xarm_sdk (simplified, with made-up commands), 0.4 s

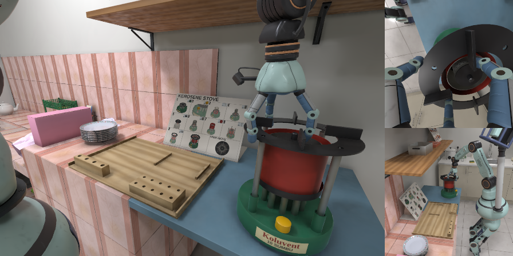R 378 -346 274, 10 -7 -99, 75 -65 12, 99, tips 0 -61 147, 48 28 147, -48 28 147. Base. Camera -50 -365 406, 83 45 -32, 48 -88 1
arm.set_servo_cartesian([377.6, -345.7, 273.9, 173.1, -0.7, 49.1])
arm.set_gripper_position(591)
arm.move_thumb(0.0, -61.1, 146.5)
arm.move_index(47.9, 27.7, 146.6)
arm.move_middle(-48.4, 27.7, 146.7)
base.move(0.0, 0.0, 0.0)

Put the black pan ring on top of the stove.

arm.set_servo_cartesian([377.0, -345.8, 264.4, 172.5, -0.6, 49.1])
arm.set_gripper_position(502)
arm.move_thumb(0.0, -31.0, 143.7)
arm.move_index(13.4, 5.3, 137.6)
arm.move_middle(-14.2, 6.1, 137.7)
base.move(-0.1, 0.2, 0.0)
